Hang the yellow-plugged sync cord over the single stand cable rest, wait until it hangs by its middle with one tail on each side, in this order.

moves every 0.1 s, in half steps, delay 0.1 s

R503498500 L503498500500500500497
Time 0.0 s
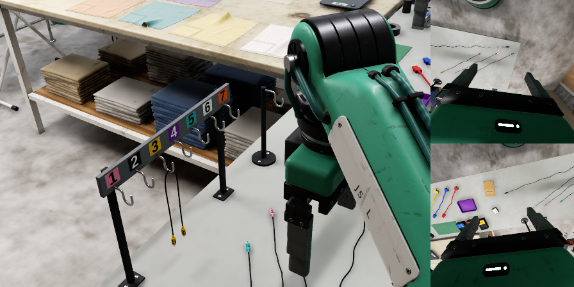C535 R600593481500600500442500419110e684578476 L527603350500600500441500419110e553589270

L499502504503508503500
L494506513505518507495e504490501
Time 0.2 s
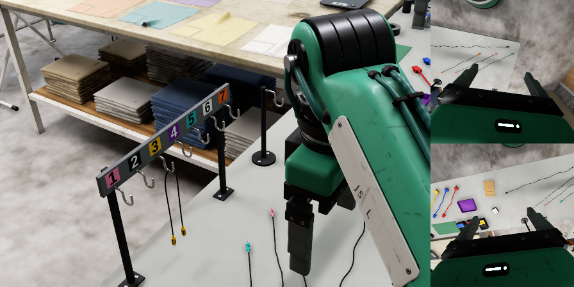C535 R600593481500600500442500419110e684578476 L527604350499600501439500421107e553590270

L486512522505532512500e511476499
L481516531508546518492e508484499
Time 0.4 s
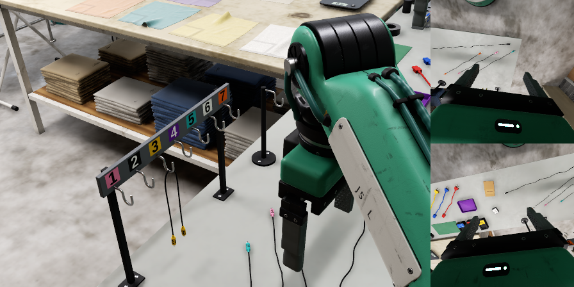C535 R600593481500600500442500419110e684578476 L525605352495600503431499428102e555587269

L474522541509560524500e497506503
L466528547508570531491e489520506
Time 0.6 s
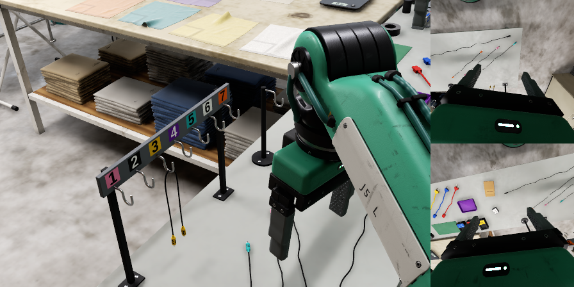C535 R600593481500600500442500419110e684578476 L521609358485598510413492451085e555587269

L462532555505576537500e486524507
L462532555501578541492e486526507
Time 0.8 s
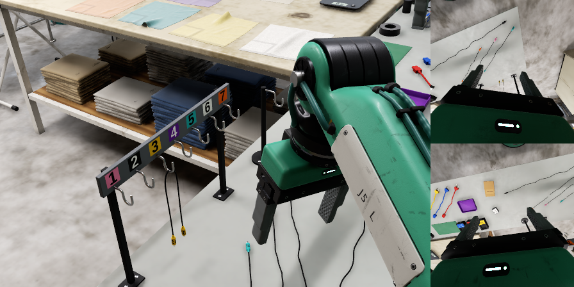C535 R600593481500600500442500419110e684578476 L518612363478596515406483471085e553590270

L462530555499578544500e486526507
L465528555494576546492e488524508
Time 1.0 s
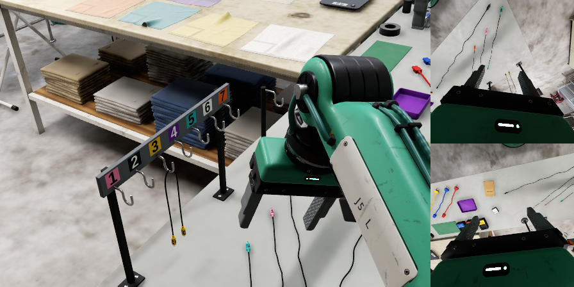C535 R600593481500600500442500419110e684578476 L513615369468592522406467500077e552592270

L465528555490572550500e489522509
L462530555486570552491e489522509
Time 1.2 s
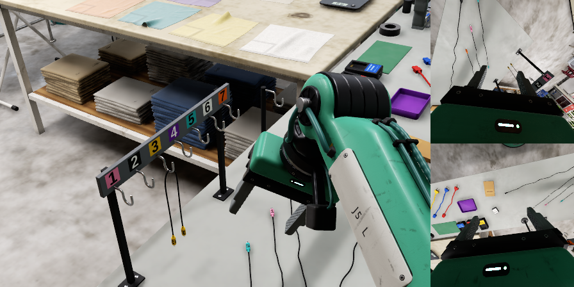C535 R600593481500600500442500419110e684578476 L509619375459586529417451527069e551595271

L462528555482566554500
L462528555479564557495
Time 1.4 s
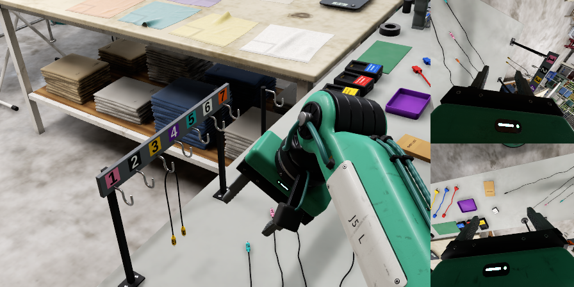C535 R600593481500600500442500419110e684578476 L505622381450579535438439550060e550597272

L465528555476562561500
L465526555474556563500
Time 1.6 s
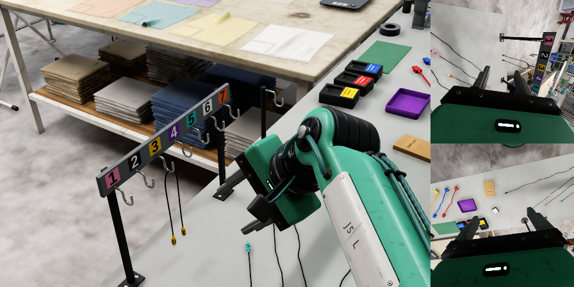C535 R600593481500600500442500419110e684578476 L500625387442571541467434567055e548599274

L465526555470552564500e492510525
L465526552466550566500e492508530
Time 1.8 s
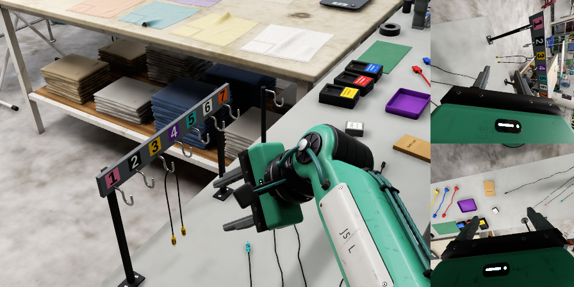C535 R600593481500600500442500419110e684578476 L496628394435561546497438578055e548600276

L467526553465544567500e491510535
L465526552463540569500e490512542
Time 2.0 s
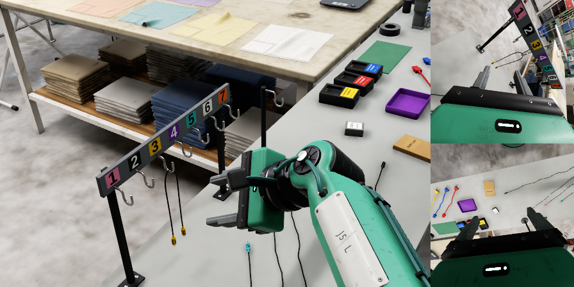C535 R600593481500600500442500419110e684578476 L492632400429550550526453584055e547601280

L469522547464534565500e491512543
L474520538470524556500e493512542
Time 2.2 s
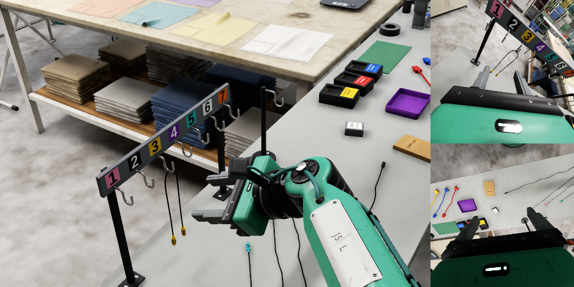C535 R600593481500600500442500419110e684578476 L488635406424537554550479584055e546602284

L481514531476518543500
L489508522482512532500
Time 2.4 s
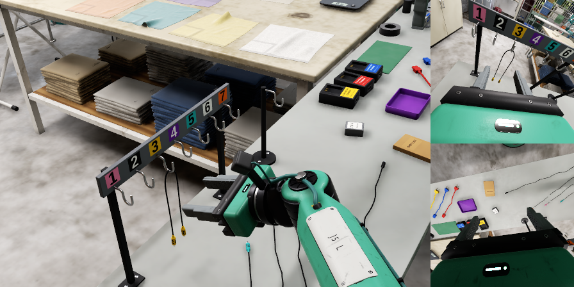C535 R600593481500600500442500419110e684578476 L486636410423531556557494582055e545602288

L495504512490506520500
hold
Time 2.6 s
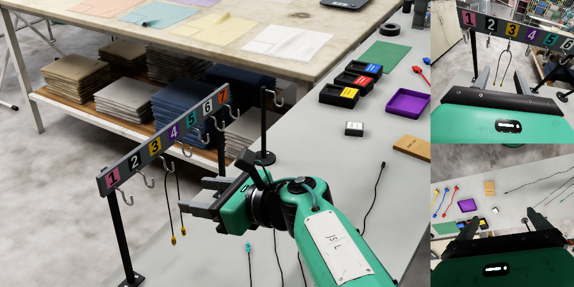C535 R600593481500600500442500419110e684578476 L485637410422528556558499581055e545603289

hold
L501496498500500500500
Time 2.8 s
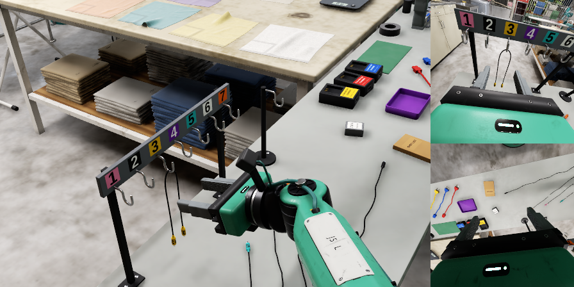C535 R600593481500600500442500419110e684578476 L485637410422528556558500581055e545603289

hold
L499500502
L488510514
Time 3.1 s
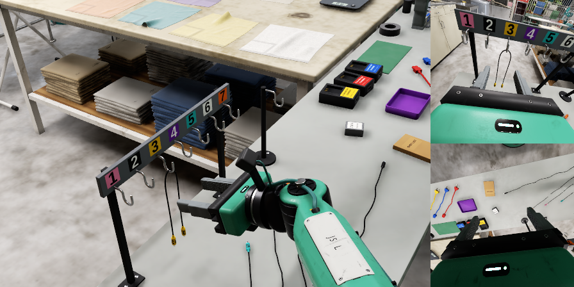C535 R600593481500600500442500419110e684578476 L485637411422528556558500581055e545603290

L478520526
L467526532
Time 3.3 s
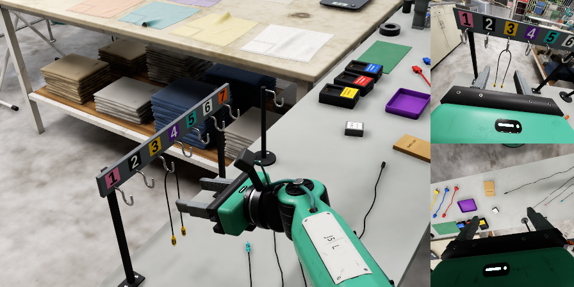C535 R600593481500600500442500419110e684578476 L483639413422528556558500581055e544605293

L462524531
L468516525
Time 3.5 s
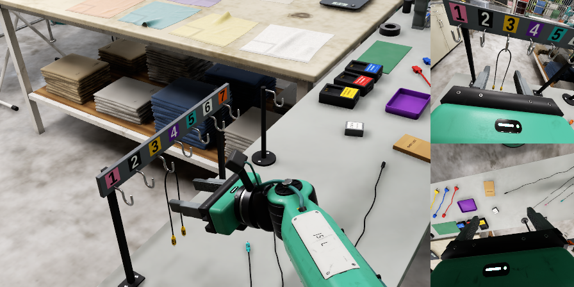C535 R600593482500600500442500419110e684578476 L479642417422528556558500581055e544607298

L476506519502502501490
L485502511
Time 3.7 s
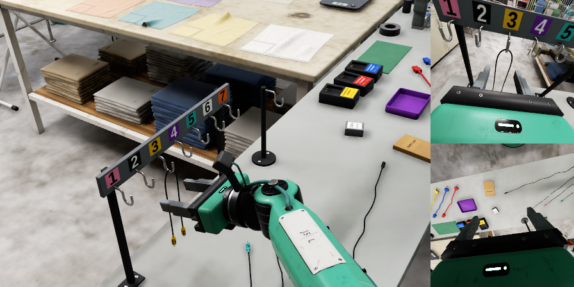C535 R600593482500600500442500419110e684578476 L475644419422528556559500581054e544609301

R503498497 L493498505
hold
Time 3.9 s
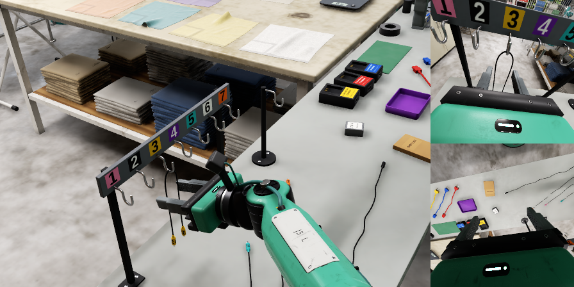C535 R600593481500600500442500419110e684578476 L474644420422527557559500581045e544609302

hold
L503498497500500500460
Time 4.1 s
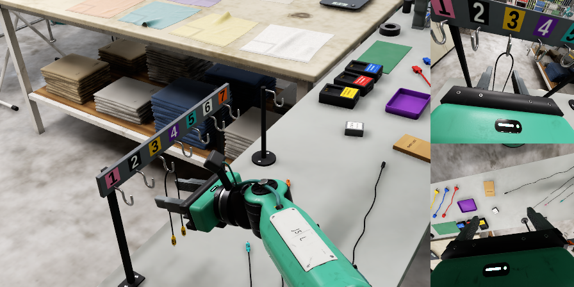C535 R600593481500600500442500419110e684578476 L473644421422527557559500581045e544609302

L501498498500500500460
L501498498500500500476
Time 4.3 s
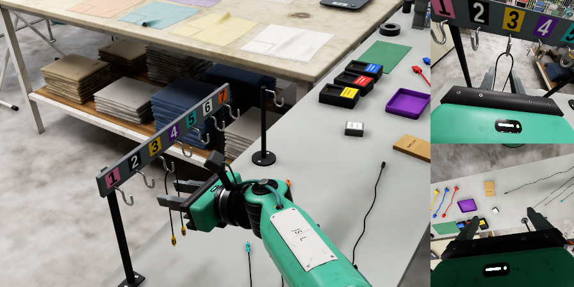C535 R600593481500600500442500419110e684578476 L473644420422527557559500581013e544609302

hold
hold
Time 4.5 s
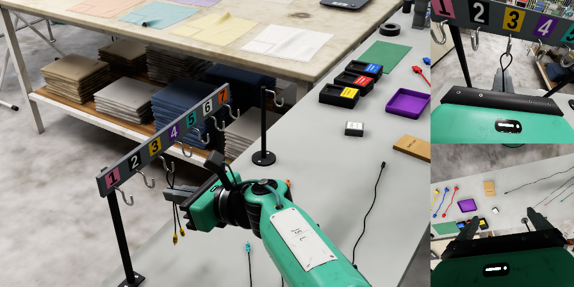C535 R600593481500600500442500419110e684578476 L473644421423528557559500581001e544609302

hold
hold
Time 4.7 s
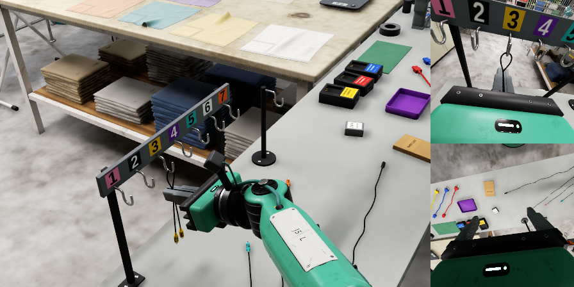C535 R600593481500600500442500419110e684578476 L473644420422528557559500581001e544609302

hold
L503496497
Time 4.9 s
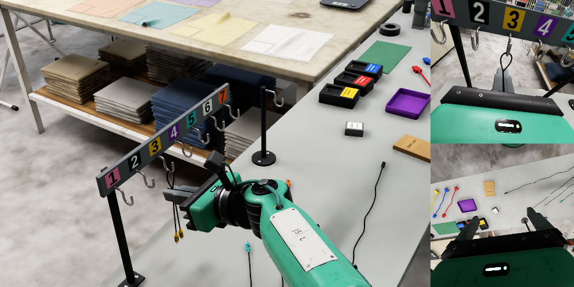C535 R600593481500600500442500419110e684578476 L473644420422528557559500581001e544609302

hold
hold
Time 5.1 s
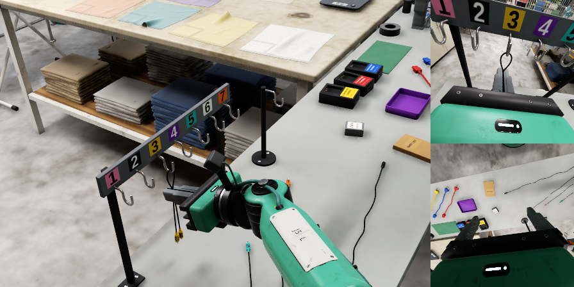C535 R600593481500600500442500419110e684578476 L473644420422528557559500581001e544609302

hold
hold
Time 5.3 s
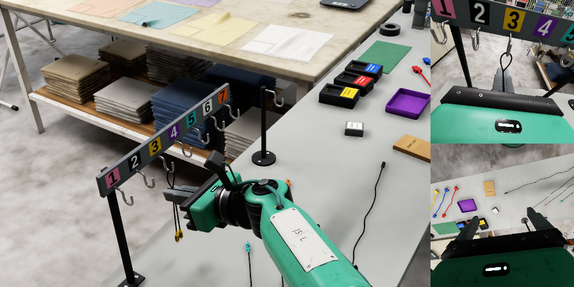C535 R600593481500600500442500419110e684578476 L473644420422528557559500581001e544609302

L503484500
L503470500499498502500
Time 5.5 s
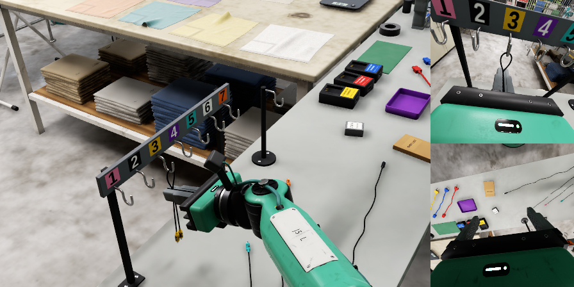C535 R600593481500600500442500419110e684578476 L473644420423528557559500581001e544608302

L503466500
L504470498500500500500
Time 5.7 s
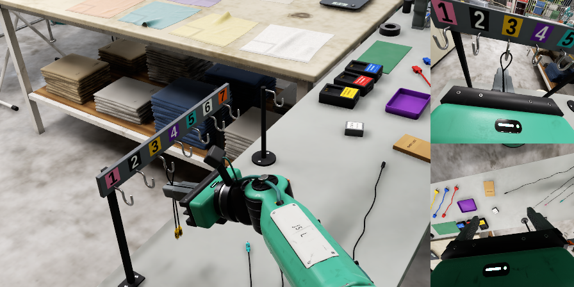C535 R600593481500600500442500419110e684578476 L474640420422527556558501581001e544606302

L505478497
L509490492
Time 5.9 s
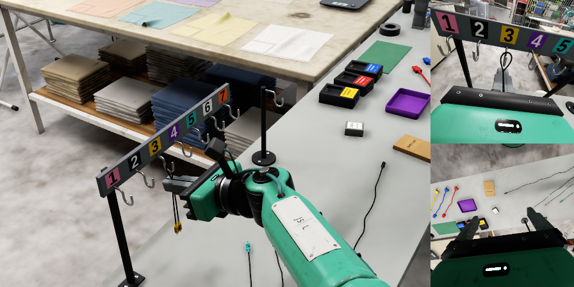C535 R600593481500600500442500419110e684578476 L474637420422527556559500581001e545605301

L518498486
L524498481
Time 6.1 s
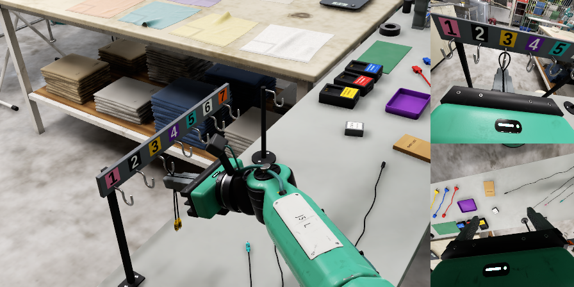C535 R600593481500600500442500419110e684578476 L475637419422527556559500581001e545605300

L528498480
L530498481e502492483
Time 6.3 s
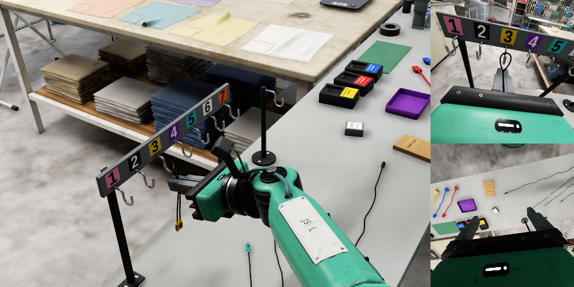C535 R600593481500600500442500419110e684578476 L479637417422527556559500581001e544604297

L533498489
L536500502
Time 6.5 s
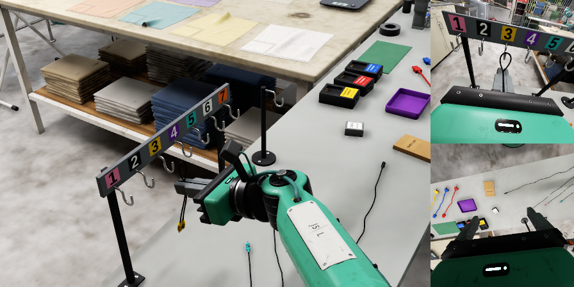C535 R600593481500600500442500419110e684578476 L481637415422527556559500581001e545603295

L539504516
L541506529
